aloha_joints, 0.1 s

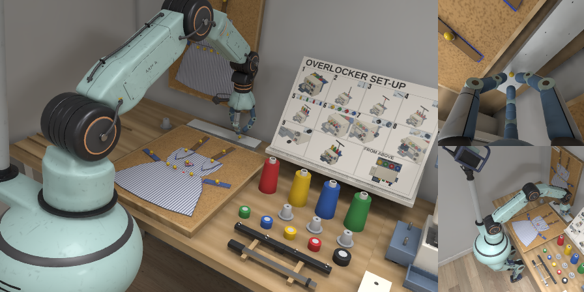R joints 5 47 70 -1 51 -14, 617 -64 46, 6 -3 -100, 99 16 6, 18, tips 0 -17 147, 15 9 146, -15 9 146. Torso joints 262. Base. Camera -525 -574 668, 78 40 -49, 50 -86 9
[0.090, 0.816, 1.225, -0.018, 0.886, -0.238, 0.13, 0.000, -0.017, 0.147, 0.015, 0.009, 0.146, -0.015, 0.009, 0.146, 0.262, 0.000, 0.000, 0.000]

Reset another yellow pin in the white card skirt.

[0.100, 0.856, 1.145, 0.011, 0.975, -0.134, 0.13, 0.000, -0.017, 0.147, 0.015, 0.009, 0.147, -0.016, 0.009, 0.146, 0.262, 0.000, 0.000, 0.000]
